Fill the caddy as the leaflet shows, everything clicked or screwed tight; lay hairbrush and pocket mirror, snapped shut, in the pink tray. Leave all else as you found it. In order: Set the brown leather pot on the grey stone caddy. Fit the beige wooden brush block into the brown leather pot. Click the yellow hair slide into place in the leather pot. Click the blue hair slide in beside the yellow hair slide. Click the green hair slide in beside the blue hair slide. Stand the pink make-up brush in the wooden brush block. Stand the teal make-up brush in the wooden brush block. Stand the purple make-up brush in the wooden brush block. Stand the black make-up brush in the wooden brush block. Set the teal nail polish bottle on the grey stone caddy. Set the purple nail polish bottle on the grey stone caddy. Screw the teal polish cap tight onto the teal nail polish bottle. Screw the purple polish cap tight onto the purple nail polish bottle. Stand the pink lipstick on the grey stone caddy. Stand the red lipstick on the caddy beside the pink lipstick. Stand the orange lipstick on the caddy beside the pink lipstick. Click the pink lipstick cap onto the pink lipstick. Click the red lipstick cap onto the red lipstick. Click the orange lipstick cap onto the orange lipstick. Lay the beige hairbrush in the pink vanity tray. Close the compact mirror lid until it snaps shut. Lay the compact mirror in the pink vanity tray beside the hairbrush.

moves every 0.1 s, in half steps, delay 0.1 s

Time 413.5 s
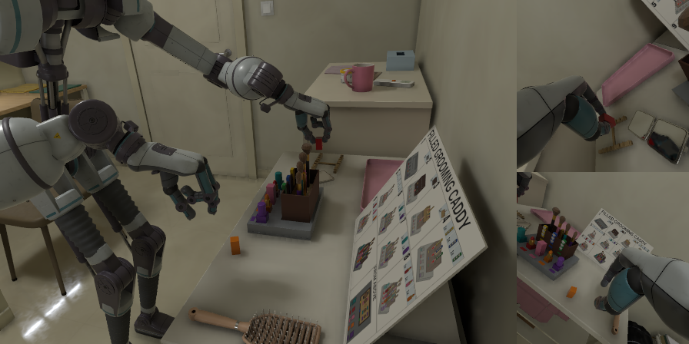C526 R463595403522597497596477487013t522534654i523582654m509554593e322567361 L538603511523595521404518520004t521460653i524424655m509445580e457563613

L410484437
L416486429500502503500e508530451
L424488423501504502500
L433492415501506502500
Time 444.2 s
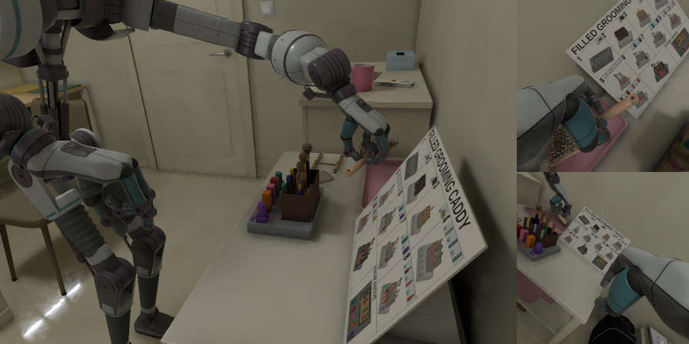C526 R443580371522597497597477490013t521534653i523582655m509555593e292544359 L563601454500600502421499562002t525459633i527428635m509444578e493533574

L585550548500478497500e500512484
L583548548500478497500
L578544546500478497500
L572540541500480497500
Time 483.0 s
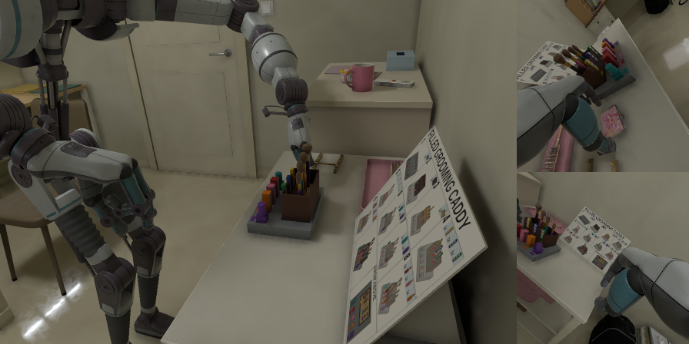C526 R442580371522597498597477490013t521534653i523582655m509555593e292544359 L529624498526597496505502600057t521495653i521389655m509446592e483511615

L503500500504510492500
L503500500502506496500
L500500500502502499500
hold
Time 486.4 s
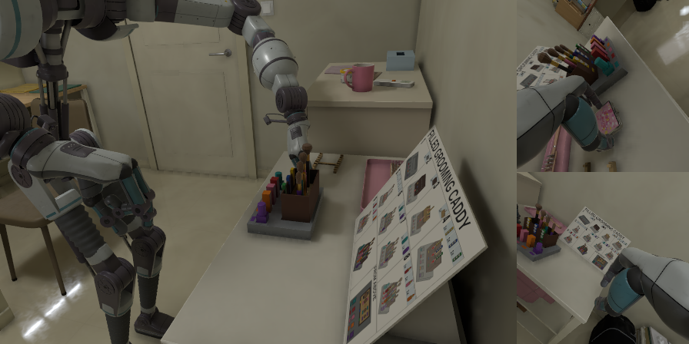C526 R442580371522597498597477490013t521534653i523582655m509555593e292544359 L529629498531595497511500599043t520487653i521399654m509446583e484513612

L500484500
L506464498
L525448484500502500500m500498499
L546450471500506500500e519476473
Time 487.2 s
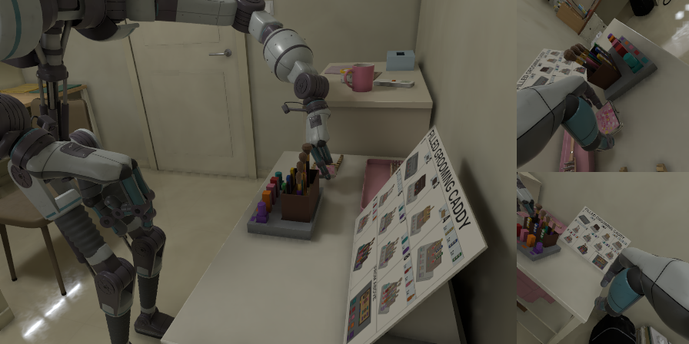C526 R442580371522597497597478490013t521534653i523582655m509555593e292544359 L545619487530595495518500598044t521486653i521400654m509445579e489511605

L594490441499512498500e525540416
L590494442500510497500e524538411
L584494445500510497500e522532408
L576494451502508499500e517526409
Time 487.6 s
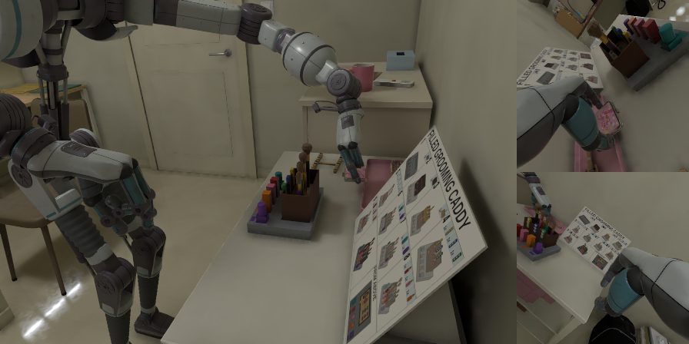C526 R442580371522597497597478490013t521534653i523582655m509555593e292544359 L564617475529595492527500596044t521486653i521400654m509445579e494520587

L567498459502508499500e513522416
L555502466500506497500e509520421
L536518477e503520442
L521524488500502497500e499518462
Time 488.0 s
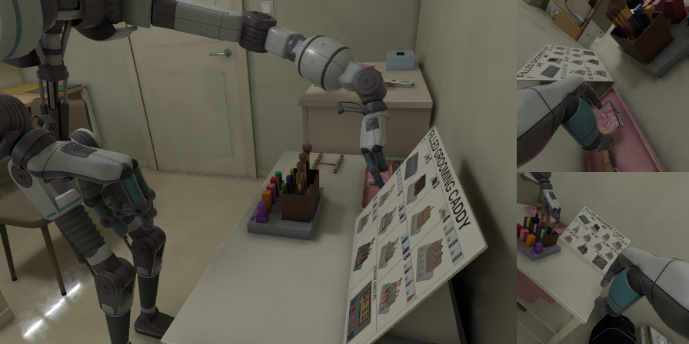C526 R443580371522597497597478490013t521534653i523582655m509555593e292544359 L577617467528595490532501595044t521486653i521400654m509445579e497525569

L506526498
L503512500
hold
hold
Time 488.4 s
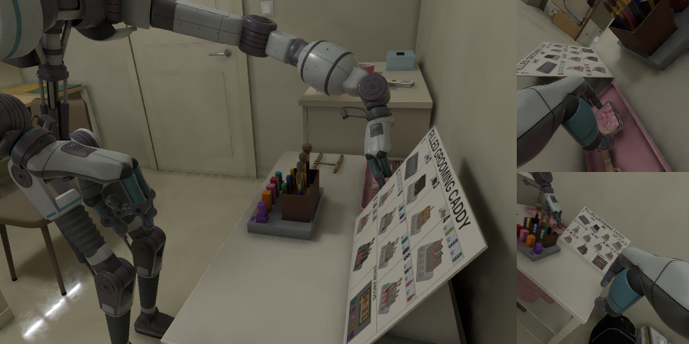C526 R443580371522597497597477490013t521534653i523582655m509555593e292544359 L579620466529595490533500594044t521486653i521400654m509445579e497528563

hold
hold
L500512500
L501526502
L500534500500498500500
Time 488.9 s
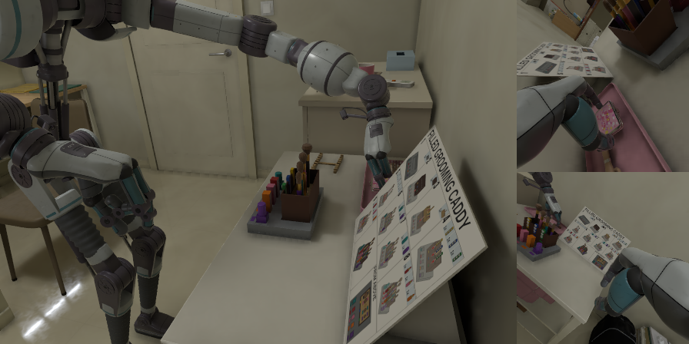C526 R442580371522597498597477490013t521534653i523582655m509555593e292544359 L579621466529595490533500595044t521486653i521400654m509445579e497529563

L500528500
L501522502
L500518503
L500510500
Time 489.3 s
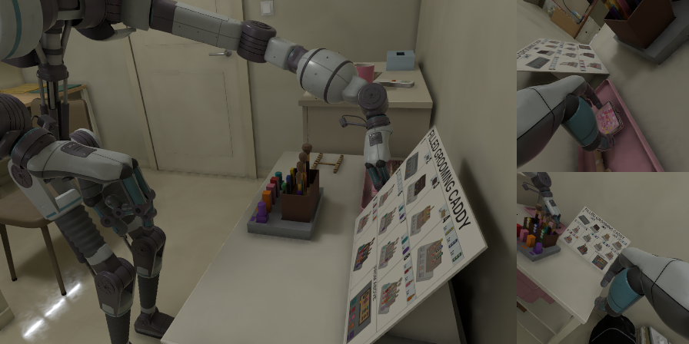C526 R443580371522597498597477490013t521534653i523582655m509555593e292544359 L579627466529595490532500595044t521486653i521400654m509445579e496533561

hold
hold
L500500500t500490500i501510500m500500499
L500498500t500497500i500503500m500500499
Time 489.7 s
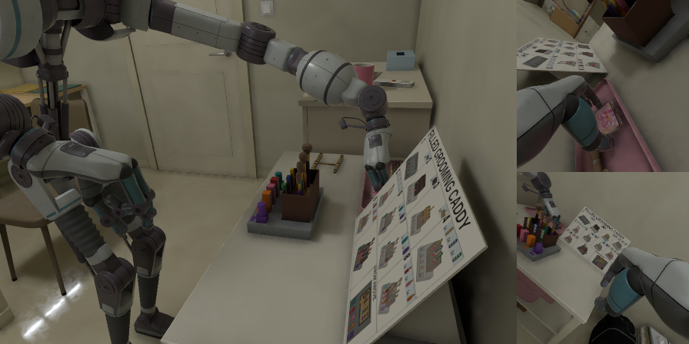C526 R442580371522597497597477490013t521534653i523582655m509555593e292544359 L579628466529595490532500595044t521487653i521400654m509445579e495533560

Lt500501500i500499500m500500501
Lm500500501
Lt500501500
Li500499500
Lt500503500i500497500
L500498500t500505500i500494500m500501504
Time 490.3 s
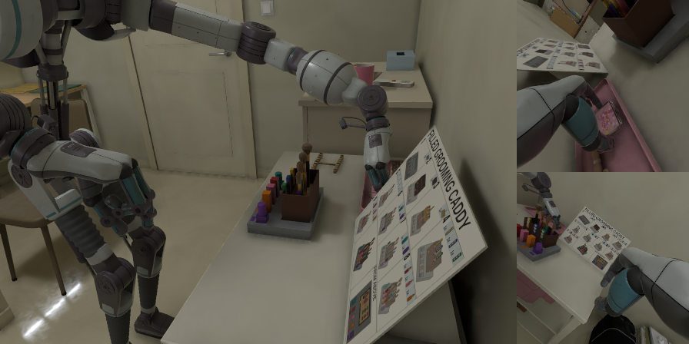C526 R442580371522597498597477490013t521534653i523582655m509555593e292544359 L579628466529595490532500595047t521489653i521397654m509445580e495533561

L500484500t500503500m500500507
L500468500i500498500m500500507
L500458500m500500507e509470514
L498464501m500501506e508470512
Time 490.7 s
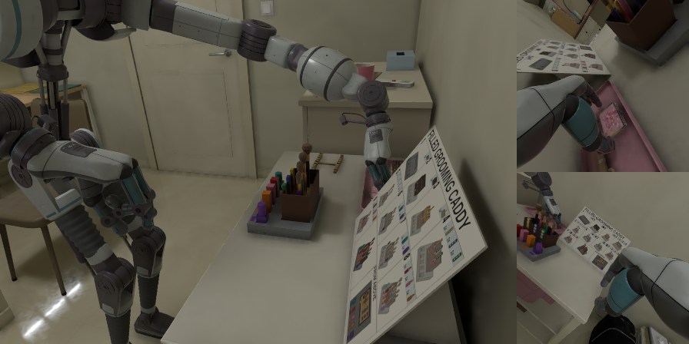C526 R443580371522597498597477490013t521534653i523582655m509555593e292544359 L579624466530595490532500595053t521492653i521392654m509445587e496531562

L500476500e505482506
L500490500m500500502e503494503
hold
hold
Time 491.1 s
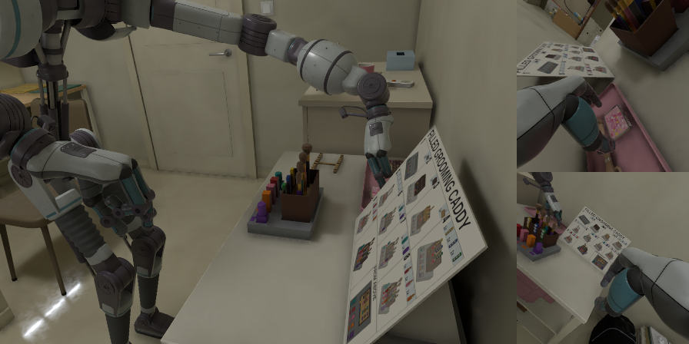C526 R442580371522597498597478490013t521534653i523582655m509555593e292544360 L579620466529595490532500595053t521492653i521392654m509446592e497527564

hold
hold
L484484506
L468466512
L455448518
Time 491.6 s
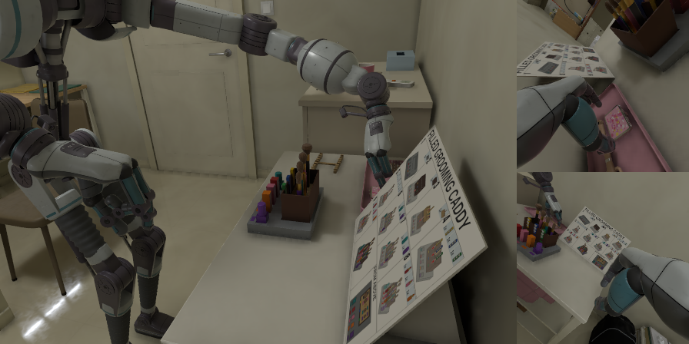C526 R442580371522597498597478490013t521534653i523582655m509555593e292544360 L578619466529595490532500595053t521492653i521392654m509446592e497527566

L443440519
L439436520e497444574
L439434520e494442568
L442438518e492448559
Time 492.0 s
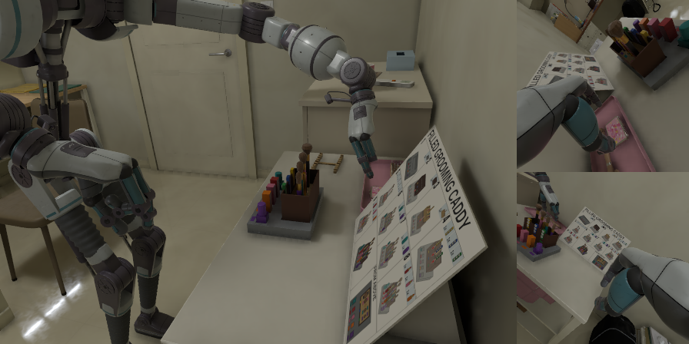C526 R442580371523597498597477490013t521534653i523582655m509555593e292544360 L567607470530595491532499595053t521492653i521392654m509446592e496517581

L446446517e491458552
L455452515e491466542
L462458514e491470536
L469462510e492474528
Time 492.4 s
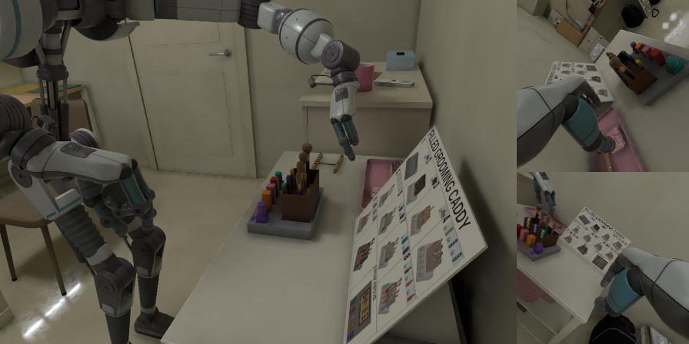C526 R442580371522597498597477490013t521534653i523582655m509555593e292544360 L556596474530595491531499595053t521492653i521392654m509446592e495507592

L472474510e494480521
L483482504
hold
hold
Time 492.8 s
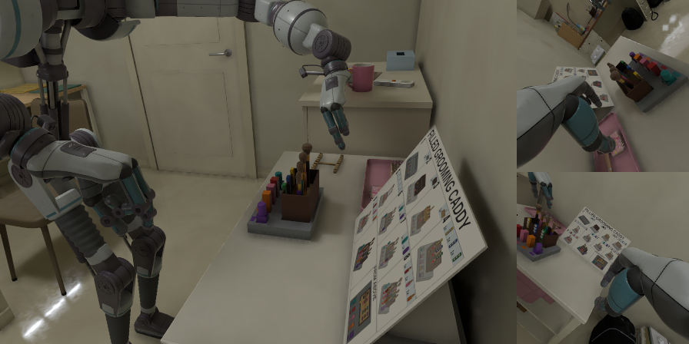C526 R442580371523597498597477490013t521534653i523582655m509555593e292544360 L551589476530595490532500595053t521492653i521392654m509446592e493502597

hold
hold
hold
hold
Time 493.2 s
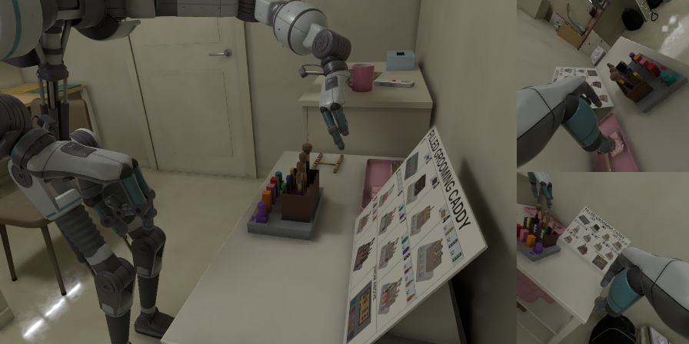C526 R443580371522597498597477490013t521534653i523582655m509555593e292544360 L551590475529595490532500595053t521492653i521392654m509446592e493502597

hold
hold
hold
hold
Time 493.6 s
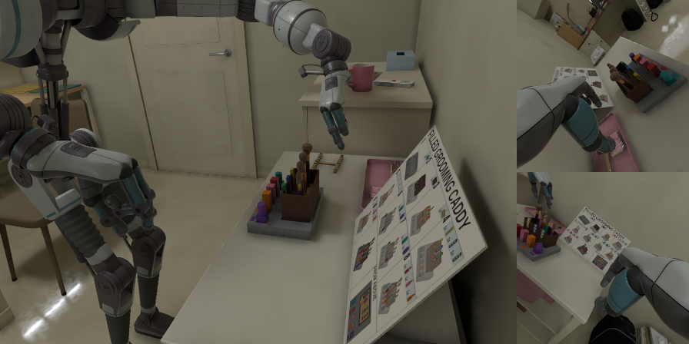C526 R442580371522597498597477490013t521534653i523582655m509555593e292544360 L551589475529595490532500595053t521492653i521392654m509446592e493502597

hold
hold
hold
hold
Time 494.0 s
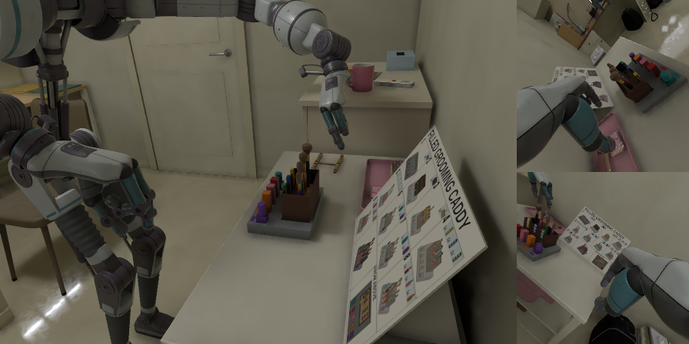C526 R442580371522597498597477490013t521534653i523582655m509555593e292544360 L551589475529595490532500595053t521492653i521392654m509446592e493502597

done
